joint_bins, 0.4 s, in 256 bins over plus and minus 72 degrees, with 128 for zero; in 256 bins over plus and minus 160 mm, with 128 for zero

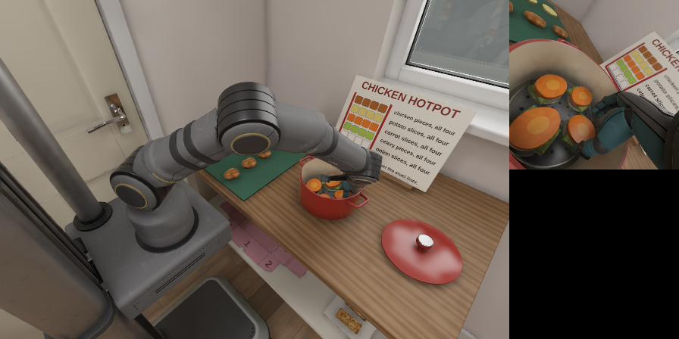R joints 59 49 28 89 24 34 -89, 508 -220 55, 0 0 -100, 88 47 0, 58, tips 13 4 105, 18 75 106, 3 75 106. Torso joints 572. Base. Camera -33 -431 625, 49 56 -67, 72 -69 -4

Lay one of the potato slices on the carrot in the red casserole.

128 106 132 138 130 137 138 186 128 128 128 128 128 128 128 128 128 128 128 128 128
